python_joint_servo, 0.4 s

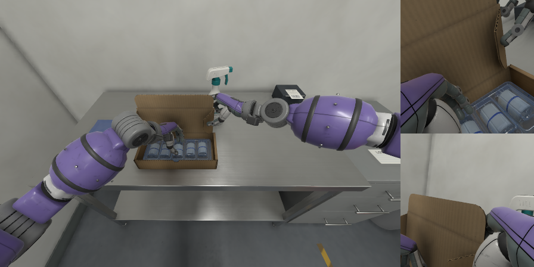R joints 104 48 -97 98 125 -3 -17, 575 -21 158, 11 67 -73, 78 40 48, 43, tips 14 18 124, 23 76 125, 6 77 125, -10 40 66. L joints 59 37 -42 113 35 -71 45, 518 84 62, -1 -25 -97, -99 17 -3, 43, tips 15 -18 124, 24 -76 125, 6 -76 125, -10 -40 66. Torso joints 418. Base. Head 0 47. Camera 171 0 498, 68 0 -73, 0 -100 0
right.servo_j([1.815, 0.836, -1.693, 1.715, 2.187, -0.049, -0.300])
right.gripper.move(0.043)
right.move_thumb(0.014, 0.018, 0.124)
right.move_index(0.023, 0.076, 0.125)
right.move_middle(0.006, 0.077, 0.125)
right.move_ring(-0.010, 0.040, 0.066)
left.servo_j([1.030, 0.639, -0.726, 1.979, 0.606, -1.243, 0.788])
left.gripper.move(0.043)
left.move_thumb(0.015, -0.018, 0.124)
left.move_index(0.024, -0.076, 0.125)
left.move_middle(0.006, -0.076, 0.125)
left.move_ring(-0.010, -0.040, 0.066)
torso.move(0.418)
base.move(0.000, 0.000, 0.000)
head.move(0.001, 0.819)

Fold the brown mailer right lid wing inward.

right.servo_j([2.205, 0.831, -2.173, 1.824, 2.240, 0.147, -0.276])
right.move_thumb(0.014, 0.019, 0.124)
right.move_index(0.023, 0.076, 0.126)
left.servo_j([1.030, 0.637, -0.729, 1.973, 0.611, -1.247, 0.787])
left.move_middle(0.006, -0.076, 0.126)
